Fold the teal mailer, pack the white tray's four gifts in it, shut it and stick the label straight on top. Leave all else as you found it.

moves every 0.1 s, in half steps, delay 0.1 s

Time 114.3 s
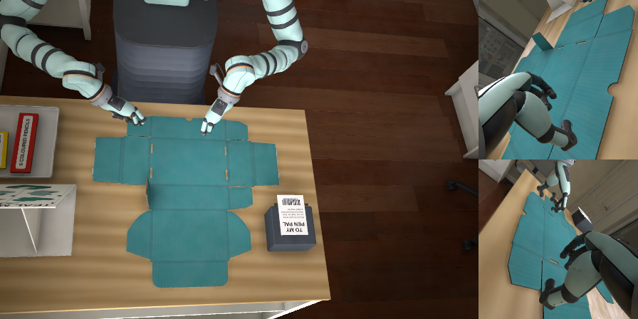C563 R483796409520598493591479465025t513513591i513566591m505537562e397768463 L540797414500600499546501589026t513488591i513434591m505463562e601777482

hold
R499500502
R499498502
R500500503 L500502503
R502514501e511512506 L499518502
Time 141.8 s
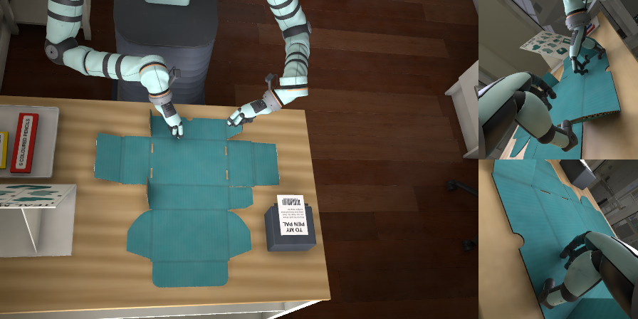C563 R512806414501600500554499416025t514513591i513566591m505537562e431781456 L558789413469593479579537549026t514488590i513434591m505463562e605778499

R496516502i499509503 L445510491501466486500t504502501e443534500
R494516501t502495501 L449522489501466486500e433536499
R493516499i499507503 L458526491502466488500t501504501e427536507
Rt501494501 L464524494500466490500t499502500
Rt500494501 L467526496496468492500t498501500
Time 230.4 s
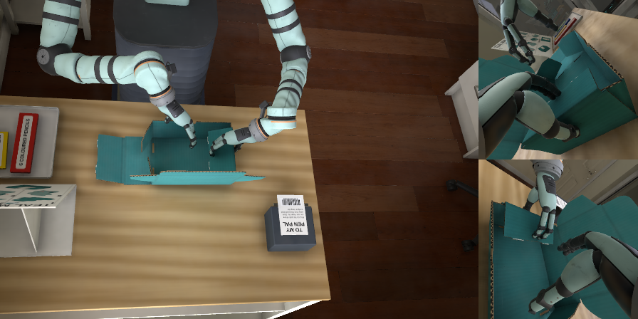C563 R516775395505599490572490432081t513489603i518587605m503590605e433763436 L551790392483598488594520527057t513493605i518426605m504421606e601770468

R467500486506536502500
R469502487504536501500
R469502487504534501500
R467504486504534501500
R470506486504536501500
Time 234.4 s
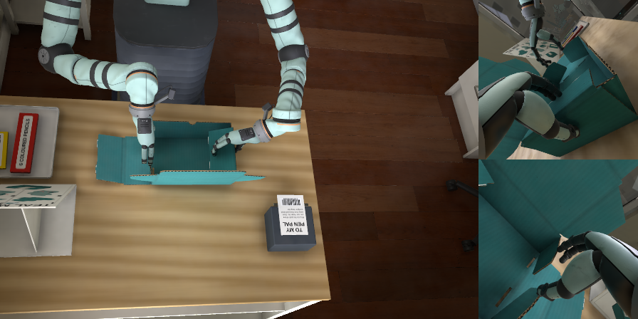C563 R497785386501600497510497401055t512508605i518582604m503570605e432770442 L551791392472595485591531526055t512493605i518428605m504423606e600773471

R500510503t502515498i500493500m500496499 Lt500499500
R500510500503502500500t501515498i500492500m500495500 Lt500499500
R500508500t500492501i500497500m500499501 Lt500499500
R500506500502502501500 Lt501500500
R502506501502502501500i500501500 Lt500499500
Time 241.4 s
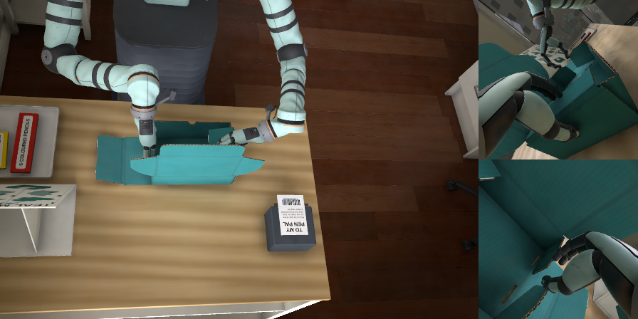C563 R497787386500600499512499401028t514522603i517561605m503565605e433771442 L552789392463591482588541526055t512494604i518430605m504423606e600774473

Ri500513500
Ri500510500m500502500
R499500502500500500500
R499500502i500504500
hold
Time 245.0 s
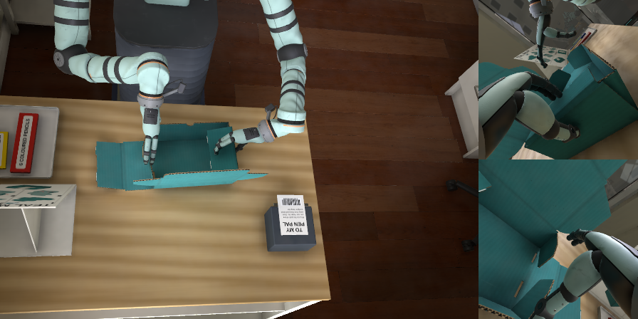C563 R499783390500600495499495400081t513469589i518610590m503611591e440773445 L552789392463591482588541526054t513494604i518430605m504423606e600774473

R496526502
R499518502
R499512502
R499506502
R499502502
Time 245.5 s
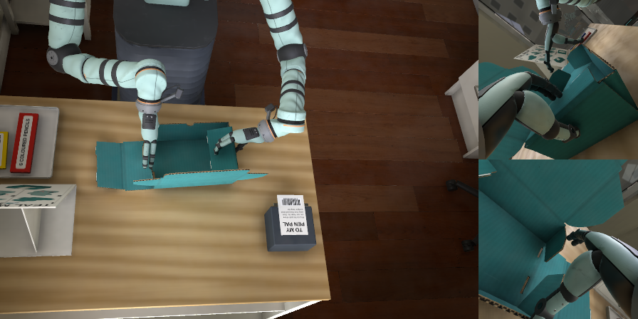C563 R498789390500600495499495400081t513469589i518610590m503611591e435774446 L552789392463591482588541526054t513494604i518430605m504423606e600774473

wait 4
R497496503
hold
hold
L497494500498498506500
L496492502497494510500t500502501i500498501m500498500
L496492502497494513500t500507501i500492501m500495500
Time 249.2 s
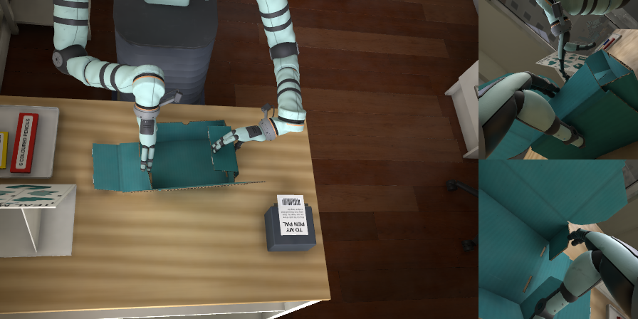C563 R497787389500600508499508400081t513469589i518611588m503611591e440773444 L550786392448581473575559531077t513505605i518415606m504415606e595779479

R496506515503500500500i500497502
R497506516i500496503
R497506516506500499500
R496508517i500495504
R496510517503500500500i500494505e493504505 Lm500499500
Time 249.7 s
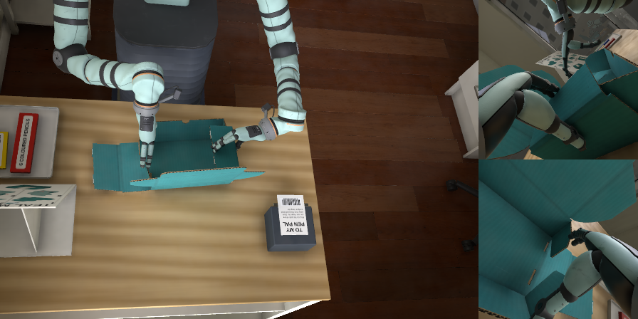C563 R497788392501600509499509400081t513469589i518613587m503611591e439774446 L550786392448581473575559531079t512507604i518414605m504415605e595779479

R497510513500500500500 Li499500500
R498512512497500500500i501494504
R498514509493500502500i501494504
R497514503489500501500 Li500501499m500500499
R499512502487500500500 Li500501499
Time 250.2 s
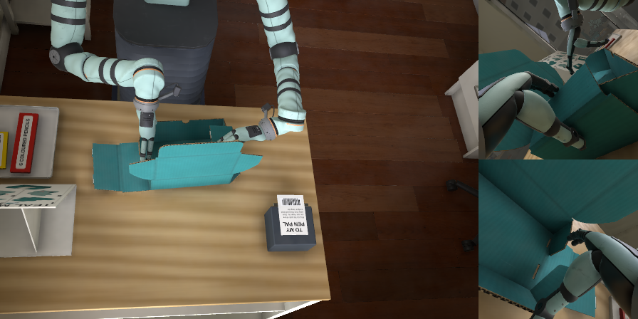C563 R497791395500600502498502400081t513469589i517609590m503611591e436776448 L550786392448581473575559531080t513507604i517414605m504414605e595780479

R499510502490500500500 Li500501499
R499508502494498501500i501497503 Li500501499
Li501500499m500500501
Ri501498502 Li501498498
Li501497497
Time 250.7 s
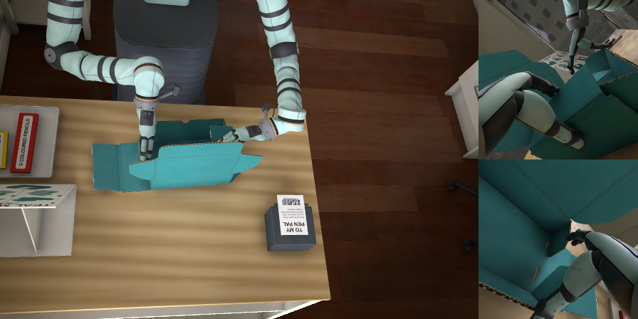C563 R497792395500600494499494400081t513468589i518609591m503611591e433776449 L550786392448581473575559531079t512507604i518415606m504414605e595779479

Rt500503503i500494504m500497503 L500498500500500500500i501496497
R498500499t500509507i500490507m500491507 L500496500499500507500i500497497
R498498496t500512509i500487509m500488509 L502496501498500512500i500499500m500501500
R498498493t500503504i500487509m500488509 L504494501498500512500i500502502
R498494496t500496496i500489507m500488507 L503494503498500512500
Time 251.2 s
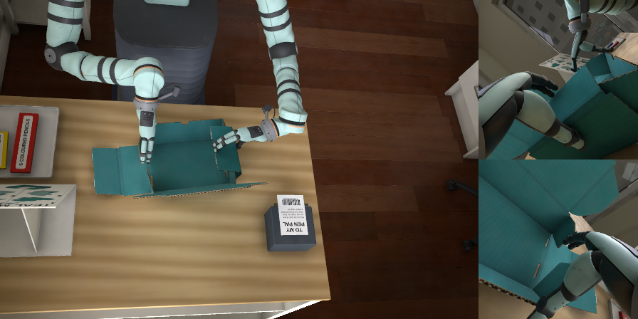C563 R496792394500600495499495400081t512475594i518599598m503601598e433776449 L551786391443577472571563530080t512507604i518411603m503414605e594780479

R500492497501500498500t500496496i500496503m500498501 L500496503
R500490497t500506503i500497501m500499500 L500496503499500502500
R498490496t500509506i500497500m500500499
R498492496t500502502i500496502m500495503
R498492496502500501500t500502502m500496503
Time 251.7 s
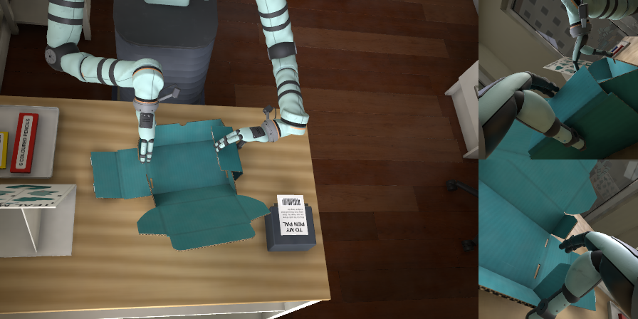C563 R496791392500600496499496400081t513478597i518590603m503595602e434775448 L551786392440575471568567530080t513507604i518414605m503414605e594781480

R498492496t500499499m500496502
R500492497t500505502m500500499
R498494496t500510504i500495501m500498499
R499494494501502498500t501510505i500494502m500498500
R499494494t501503501i500499500m500500501
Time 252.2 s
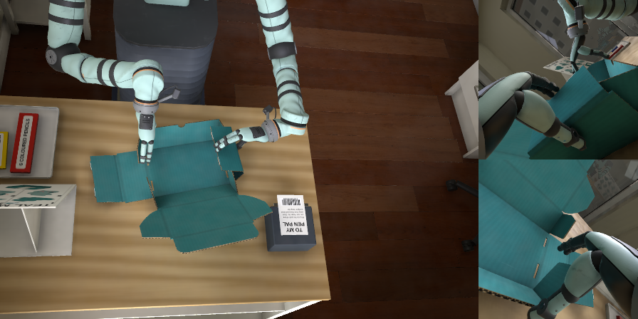C563 R496790391500600497499497400081t512483599i518585605m503590604e435774446 L551786392440575471568567530080t513507604i518414605m503414605e594781480

R498496496500500500500t501503501i500498500m500498501
R498496496t500504501i500497500m500497501
Rt500506502i500498500
Rt501508502i500498500m500496501
Rt501507502i500499500m500496501
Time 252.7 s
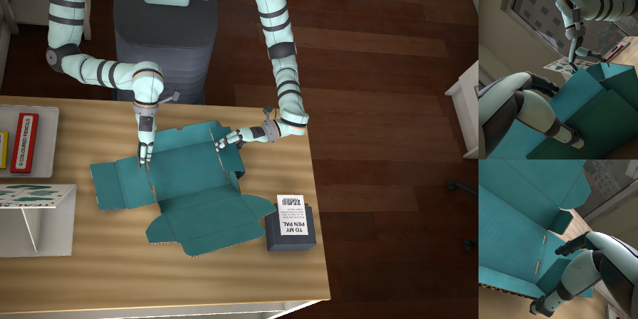C563 R496789389500600498499498400080t512490602i517578607m503587605e435774446 L551786392440575471568567530080t513507604i518414605m503414605e594781480

Rt501507502i500499500m500496501
Rt501507502i500499500m500497500
Rt500491499i500513497m500506500
Rt500494500m500506499
Rt500495499i501514496m500505499
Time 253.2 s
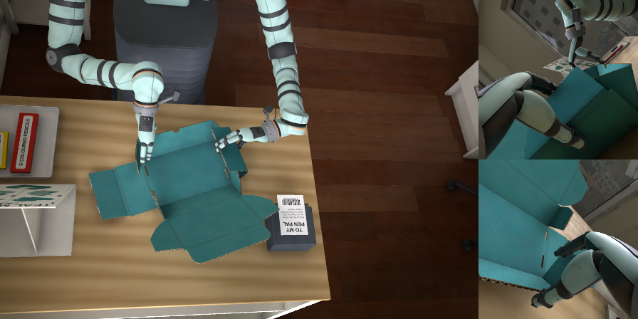C563 R497789389500600498499498400078t513492604i517579607m503586606e435774446 L551786392440575472569566530080t513507604i518414605m503414605e594781480

R499494502 Li499504500m500502500
R497480503i500504499 L512492505i499507500m500507500
R499464504t500499500 L528486507t500498501i500502501m500499500
R499456504i500503499e513492490 L535480508t500482503i500508502m500503500
R499456504e515492489 L536474506t501466501i500519502m500508500
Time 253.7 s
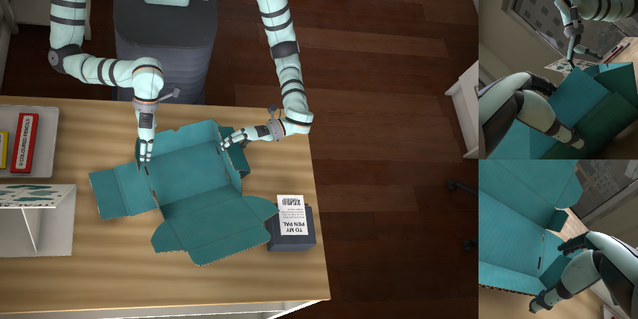C563 R496784390500600497499497400081t513490603i518588605m503589605e437774445 L556784392440575471569566530076t513506605i518417606m503417606e596780480

R498456506e519494492 L532458505t502454495i499530499m500515499
R498456506e524496493 L526442506t502460494i499530498
R499454504e525494492 L521432507t503474488i500520494m500515498
R497458503e519488487 L519432505t499517502i501495500m500509501
R497474503e506490489 L510456503t498528504i501484501m500500501
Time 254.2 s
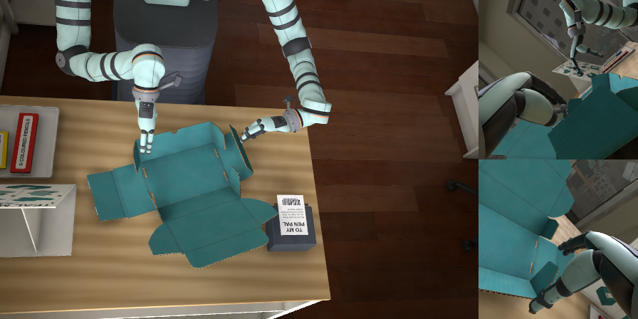C563 R497773390500600497499497400081t513490603i518589604m503589605e442772443 L564770394440575472569566530003t515459599i517450603m504436604e604775480

R497490503e499494494 Lt498532504i500479502m500490501
Lt499523501i500483500m500487500
Lt500513500i500490500
hold
hold
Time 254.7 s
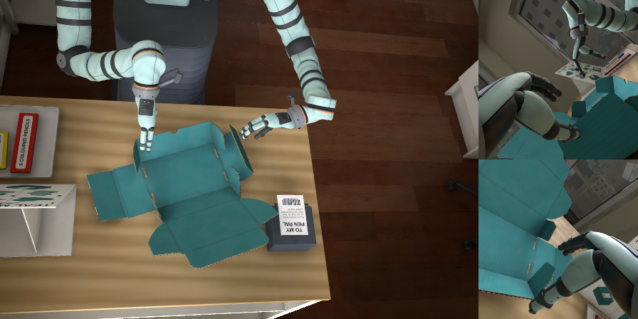C563 R496771390500600497499497400081t513490603i518589604m503589605e443771442 L565767394440575472569566530057t513496605i518425605m503425605e606772479

hold
R499496502 L497496503
L497494503
R499496502503500500500e494492492
Re490490490
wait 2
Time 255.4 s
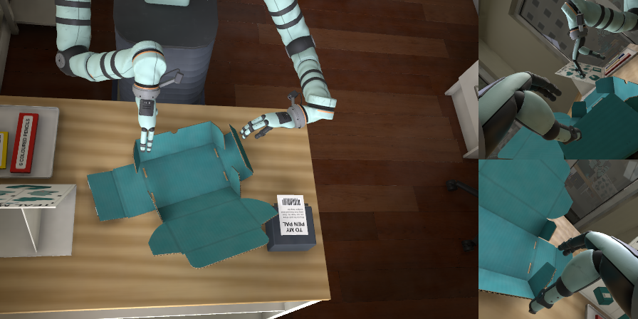C563 R497771390500600499499499400081t513490603i518589604m503589605e442770441 L565767394440575472569566530059t513497604i518425605m503424605e606772479

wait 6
Rm500501500
hold
hold
hold
hold
R494498498496484499500t500503501i500497501m500496500 L480494486502496491500t500496500i500503500m500503500
R491500495494470498500t500508501i500492501m500491500 L460492473501492483500t500490500i500509500m500509500
R488502495495464496500t500511501i500488501m500487500 L454490468502492478500t500488500i500512500m500512500
R490502497495464496500t500512500i500489500m500488500 L456490469502490478500t500493500i500508500
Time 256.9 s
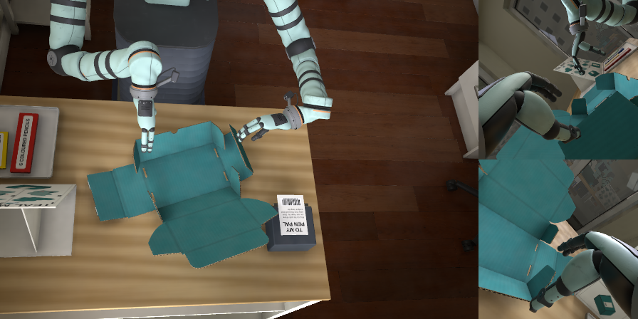C563 R496771390500600496510496401080t513493604i518585606m503585605e436768440 L561767391445578471572562532052t513493605i518428605m503428605e605771476

R491502495494464498500t500511500i500490499m500488500 L457492470502490478500t500490499i500506499m500503499
R493502496494464498500t500511500i500490500m500488500 L457492470504490480500t499500500i500502500m500502500
R491502495494464498500t500513500i500488500m500488500 L457490467504490480500t500499500
R491502495494464498500t500505500i500497500m500499500 L456492469501490480500t501486497i500510498m500506499
R491502495495464496500t501517497i500489498m500496499 L456492469501492480500t500499500i500502500m500502500
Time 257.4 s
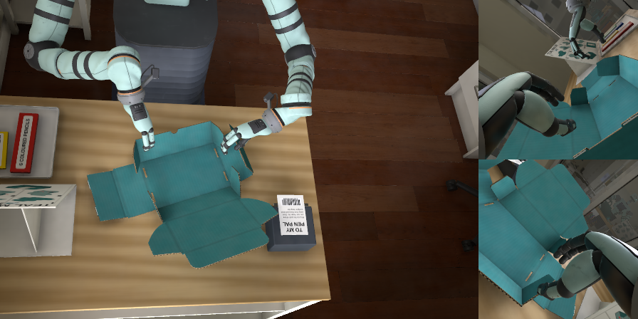C563 R494772388504600492543491410042t513511605i518566606m503566605e423765440 L550766381465589470579545541034t512484604i518438605m503437605e603766465

R491502495495464496500t500502500i500496500m500496500 L456490469504492480500t501491498i500506499m500504499e469480449
R491502495496464499500t500502500 L456492469504490480500t500506501i500496501m500499501
R491502495496464499500t500510498i500493499m500496499 L456494469502492478500
R491502495494464498500t500499500i500501500m500499500 L453496466502494478500
R492502494495466496500i500502500 L451500465502494478500
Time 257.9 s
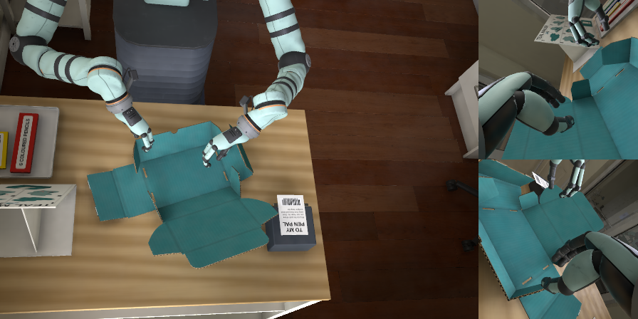C563 R492774386509599490571487431026t513521604i518558605m503560605e415763442 L538765371486595471583528549027t513480604i518441605m503440605e596760452

R492502494495466496500e496498502 L448504465499494479500
R493502496494464498500e497498500 L447508464499496479500
R493502496494464498500e498494496 L447512464501500480500
R494502495494464498500e501494493 L447514467501502480500
R494502495496464499500e506492489 L449518468500504482500
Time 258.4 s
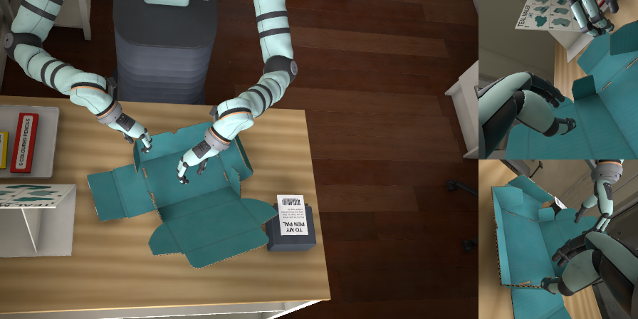C563 R490775384515598489590482460030t513518604i518560605m503560605e412762442 L525768360506596473585509552030t513482604i518439605m503439606e581752439

R494502495496464499500 L450522469500504484500
R494502495494464498500 L449524471500506484500
R494502495493466499500 L449524471500506484500
R494502495493466499500 L449524468500506484500
R494502495496466499500 L453522472499506486500
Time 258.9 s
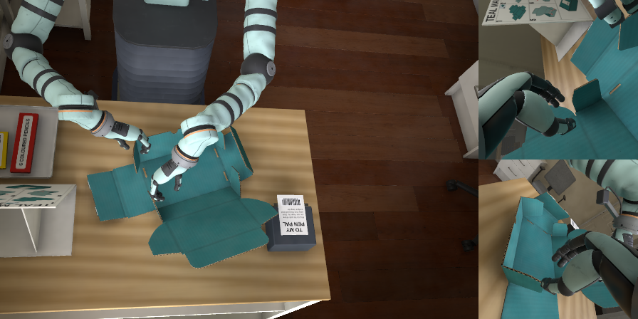C563 R488777382520597490598479494030t513518604i518560605m503560605e413760439 L511774351521594473587494548030t513482604i518439605m503439606e563744431

R497500497498480499500 L472512487499504492500
hold
R502496504499500502500
hold
hold
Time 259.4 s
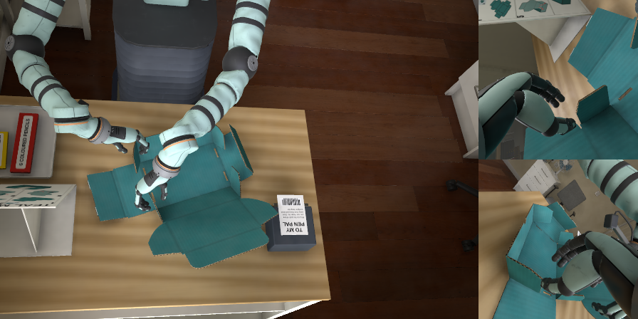C563 R487777381523597491597478510030t513518604i518560605m503560605e415758437 L504778346527592473588488546030t513482604i518439605m503439606e552737430

hold
hold
L503496505
L505496507
hold
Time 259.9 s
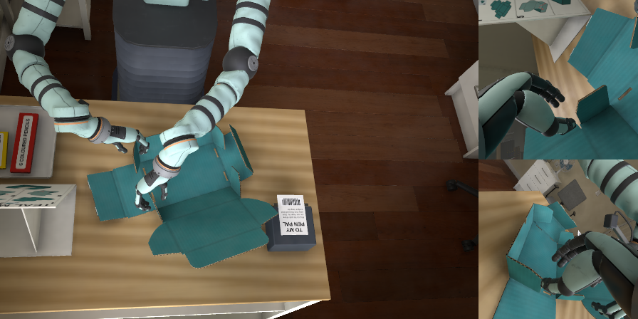C563 R487778381522597491597478510030t513518604i518560605m503560605e415758437 L504778346527592473588488546030t513482604i518439605m503439606e552737430

hold
hold
R506514505t500504500i500496500m500496500 L505514504t500495500i500505500m500506500
R511530506499498502500 L506532505500498500500
R506534505t500504500i500496500m500495500 L505536507i500505500m500506500
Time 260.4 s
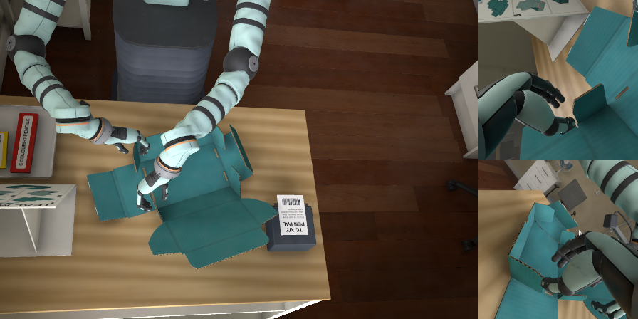C563 R488780381522597491597479510026t513520604i518558605m503559605e416759438 L505781347527592473588488546025t513480604i518442605m504442606e552738430

R503530503t500503500i500496500m500495500 L503532505t500496500i500505500m500506500
R502526501t500503500i500496500m500495500 L502526504i500505500m500506500
R502520504t500503500i500496500m500495500 L502520504t499497500i500505500m500506499
R502512504t500503500i500496500m500495500 L502510504t499496500i500505500m500506499
R502504501t500503500i500496500m500495500 L502502504t500496500i500505500m500505500
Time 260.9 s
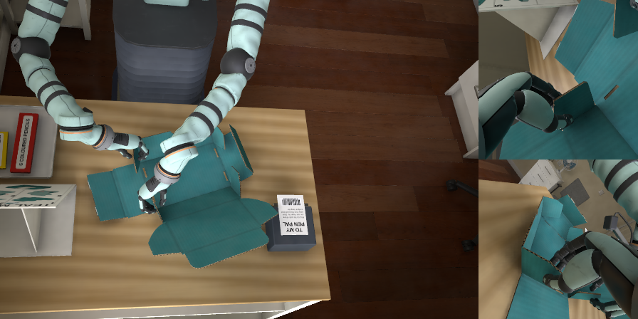C563 R489788381522597491597479510015t513524604i518552605m503551605e417762440 L505789347527592473588488546012t513475604i518449605m504451605e551741431

Rt500504500i500496500m500495500 Lt500496500i500506500m500505500
Ri500495500m500495500 Lt500496500i500506500m500505500
Rt499504500i500495500m500495500 Lt500496500i500505500
Rt499504500i500495500m500496500 Lm500500499
Rt500504500i500495500 Lt501490497i499507497m500504498
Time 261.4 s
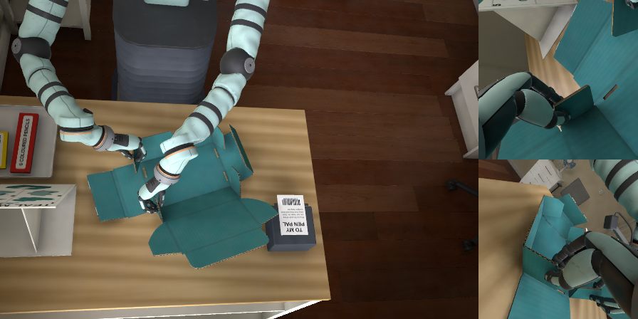C563 R489789381522597491597479511003t513529604i518546605m503544605e418763440 L505790347527592473588488546001t513470605i518457606m503457606e550741431

Rt500504499i500497499m500498499 Lt502480491i498514493m501508496
Rt502514494i499491495m500494496 Lt504473486i498518490m501511494
Rt503524488i498485491m501491494
R502498504t503527486i498484490m501491494 Lt503473486i496517491
Ri498484491m501490495 Li497518491
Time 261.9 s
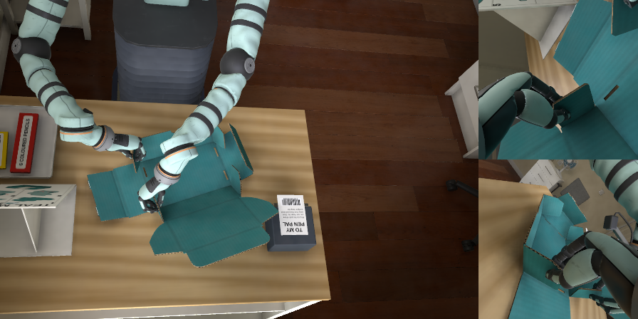C563 R489789381522597491597479510000t513532604i518542605m504542604e418763440 L505790347527592473588488546000t513468604i518458605m504458605e550741431

R503496503 L503494505
hold
hold
hold
R502496507502502501500 L498494509499502502500
R503494515500506500500 L497494513499506502500
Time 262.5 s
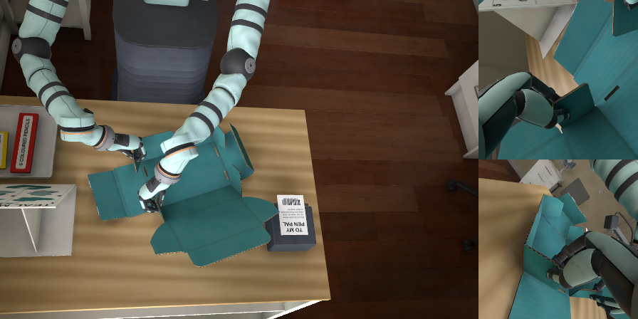C563 R489789381522597491597479511000t513532603i518542604m503542605e418763440 L506789347527592473588488546000t513468604i518458605m504458605e551742431

R504494524500510500500 L495494519500510500500
R506498531500514500500 L491496526500512500500
R511498537500516500500 L489496532500516500500
R511498543500518500500e490524531 L488496537500520500500
R510496544500520500500e492526532 L489496538500520500500
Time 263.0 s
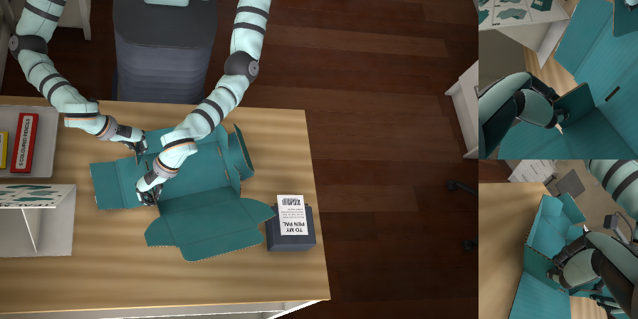C563 R490789388521597489598479500000t513532603i518542604m503542605e414766445 L503789352524592470592488537000t513468604i518458605m504458605e554746433

R511496543500520500500 L489496538500520500500
R512498539501518498500 L490496534500518500500
R512498533501514498500 L491496529500516500500
R509498523500510500500 L495498522500510500500
R507498516500506500500 L499498514500506500500
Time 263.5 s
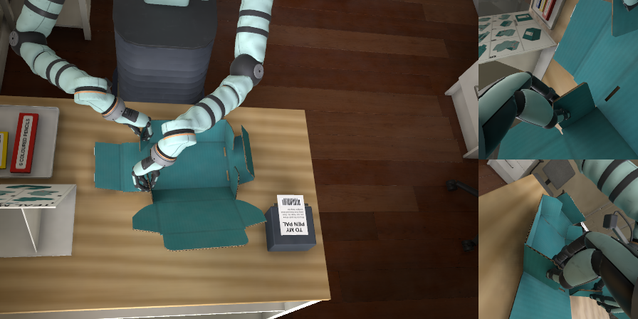C563 R493788399519597485596479482000t513533603i518542604m503542605e411773454 L499789361518592466597488519000t513468604i518458605m504458605e559752436

L501500508
R502500504 L502504504
hold
hold
hold
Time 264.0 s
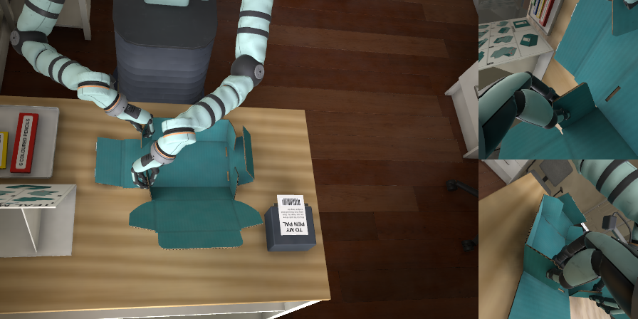C563 R494789400519597485596478480000t513533603i518542604m503542605e411773455 L499790363517592465598488518000t513468604i518458605m504458605e560753436

R508498499500490510500 L505500504
R516498500499482517500 L507502504
R516496500499478517500 L507502504502500501500
R516496500499478517500m502489494 L507502504500502503500
R516496500499478517500 L506502502500502503500
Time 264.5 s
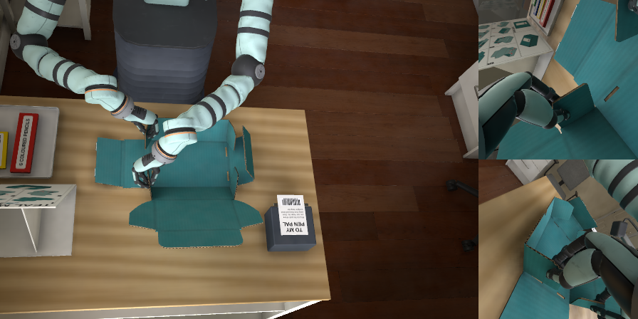C563 R496789400510599486599489494000t513532603i518542604m503542605e413769449 L499790363516592466598489517000t512467604i518458605m504458605e560753436

R516496503500478516500 L506502502500502503500
R516498503500482513500 L507502501501504506500
R516498503500484513500 L509502502499506507500
R516498503500484513500 L509502502498508509500
R516498503498484512500 L510502503500508510500
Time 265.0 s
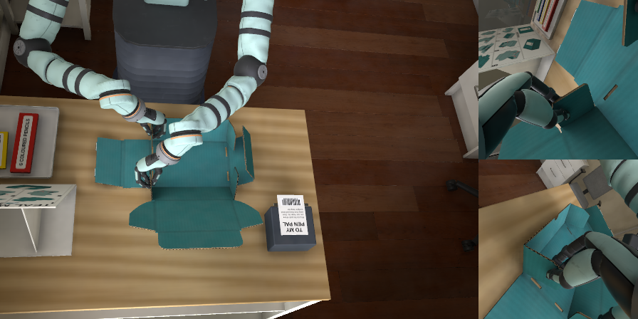C563 R499789400499599486599503513000t512532603i518542604m502542605e418763440 L500790363510593465599494513000t512467604i518458605m504458605e562754437

R519500505499482514500 L513502503500512516500
R522502508499480514500 L516502503499518520500
R519502508500482513500t503526487i499486493m503488493 L516504503498518522500
R511500506501490508500 L513504503499514517500
R497498500498504499500 L507502501499506507500
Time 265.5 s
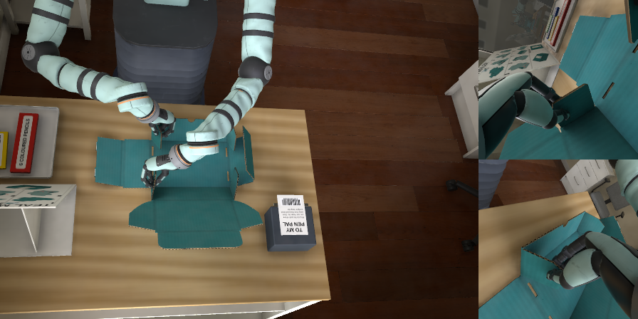C563 R504789401489598484594515529000t511532603i517541604m502542605e425758433 L503790363490593463599511499000t512467604i518458605m504457605e566757439

R488496495499516489500e486518520 L499502502500498497500
R479494493501522483500e476526529 L493502502502490488500
R475494495502524481500 L492502504501486483500
R480496496501522486500 L492502504500488484500
R486498499500516490500 L495500503500490490500
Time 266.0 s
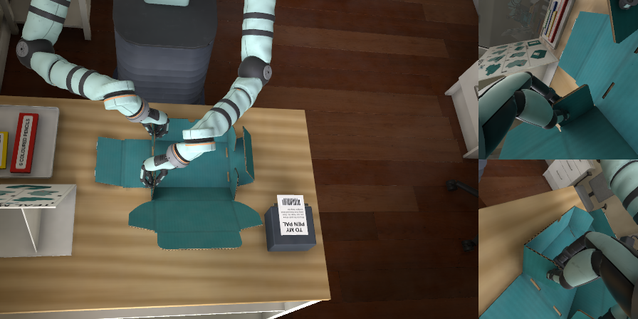C563 R500789400498599486599504514000t512532603i516542604m503542605e420762438 L502790363498593463600504505000t512468604i518458605m504457605e566757439

R494498501499508494500 L497500513502494494500
L498498524505498497500
L500498528506500499500
L500500528506500499500t505474487i498519490
L500502528507500501500
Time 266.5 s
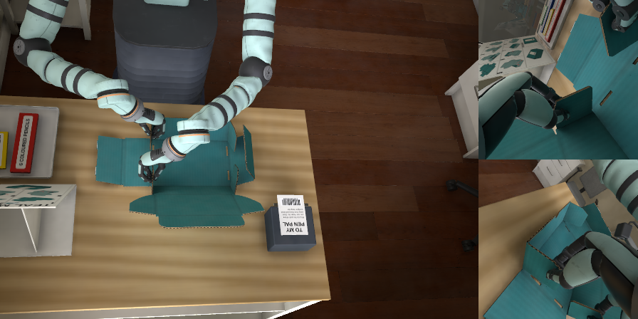C563 R499789400501599486600500508000t512532604i516542604m503541605e418764441 L501789367503594466600500508000t512468604i518458605m504458604e566757439

L500506528507500501500
L498508527507500501500
L498510524507500501500
L499512523507500501500
L499514520507500501500
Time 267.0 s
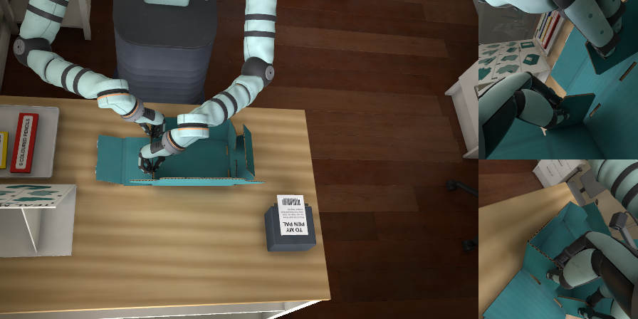C563 R499789400501599486600500508000t512532604i516542604m503541605e418764441 L500791374502596471600500508000t512468604i517458605m504458604e568760441

L500512516
L501510511
L501508506503500500500
hold
hold
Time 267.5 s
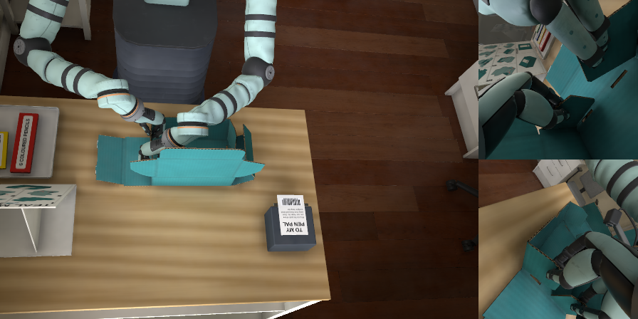C563 R499789400501599486600500508000t512532604i516542604m503541605e418764441 L500793377502596473600500508000t512468604i517458605m504458604e569761442

R499496502t501520491i501488495m501492495 Lm500509497
R500496503t500507498i500496499m501497499
R502496504t500499500i501500500m500501500
R502494504i501501500
Rt500499499i501502499m500502499
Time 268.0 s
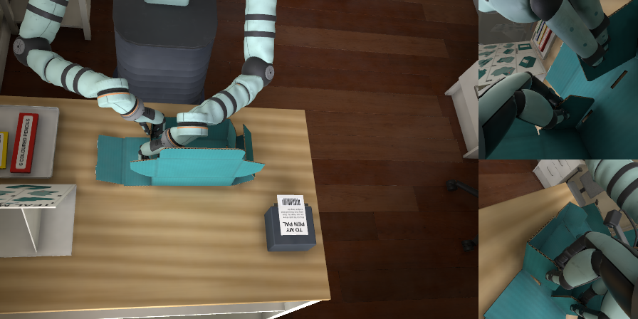C563 R499788401501599486600500508001t512530604i515544605m502543605e418764441 L500793377502596473600500508000t512468604i517458605m501458605e569761442

Rt500498500i500502500m500502500
Rt500495500i500507500m500507500
Rt500489500i501513500m501514500
Rt500485500i501517500m501517500
Rt500483500i501519500m501516500
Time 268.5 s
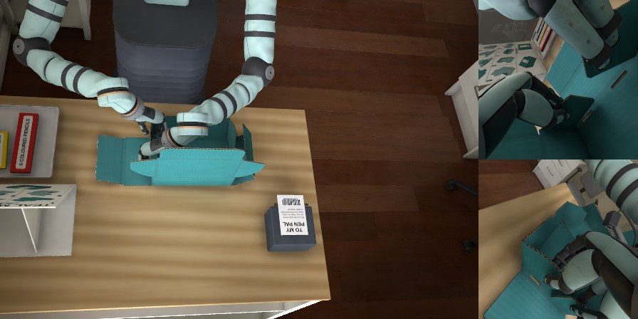C563 R499788401501599486600500508018t512522604i516553605m503553605e417764441 L500793377502596474600500508000t512468604i517458605m501458605e569761442

R497484503501500498500t501482500i501518500m500519500
R495446506502500494500t501481500i501518500m500519500
R488432505503500487500t501482500i501518500m500520500
R477464502506498477500t500486499i501514499m501516500
R470498499511498468500t500493499i500509499
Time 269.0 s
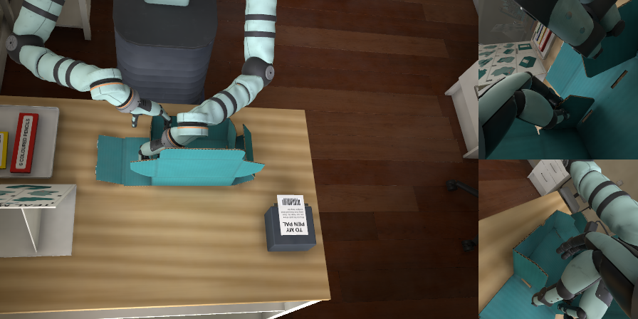C563 R497779402509599488599492509077t513494604i517583605m503583605e414761440 L500793377502596473600500508000t512468604i517458605m501458605e569761442

R467510496512498466500e483540549 Lm503509495
R465516495511498465500i500501500
R468518495511496465500
R465524495511496465500
R454538496511498465500
